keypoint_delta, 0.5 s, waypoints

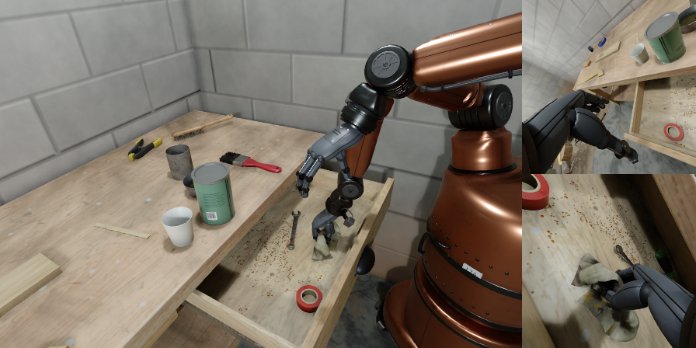R 155 697 698, 27 96 -9, -92 28 27, 0, tips 18 45 99, 18 60 106, 4 54 106, -10 51 103. L 96 334 492, 0 100 0, 95 0 32, 81, tips 13 10 103, 18 -89 104, 3 -89 105, -11 -90 102. Camera 718, -4 53 85, 100 7 0

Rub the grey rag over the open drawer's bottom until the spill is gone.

R467502414521492501521495498t500520486i499478492m500487494r500500500 L500500500
